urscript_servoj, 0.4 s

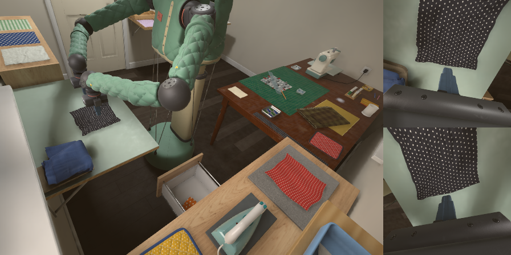R joints 55 34 -79 110 60 -91 -18, 648 -45 905, -1 0 -100, 100 1 -1, 0. L joints 76 44 -103 114 70 -73 -15, 645 145 906, 0 0 -100, -100 -1 0, 0. Torso joints 836. Base. Camera 837 1038 1663, -53 -50 -69, -78 61 16
servoj([0.9684, 0.5902, -1.3708, 1.9186, 1.0557, -1.5952, -0.3096]) # right
rq_move(255) # right
servoj([1.3194, 0.7645, -1.8019, 1.9865, 1.2153, -1.2816, -0.2622]) # left
rq_move(255) # left
set_torso([0.836])
set_base([0.000, 0.000, 0.0000])

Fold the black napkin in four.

servoj([0.9405, 0.5910, -1.3852, 1.8984, 1.0147, -1.5602, -0.3122]) # right
rq_move(167) # right
servoj([1.2868, 0.7504, -1.8108, 1.9518, 1.1893, -1.2554, -0.2785]) # left
rq_move(167) # left
set_base([0.000, 0.000, 0.0002])
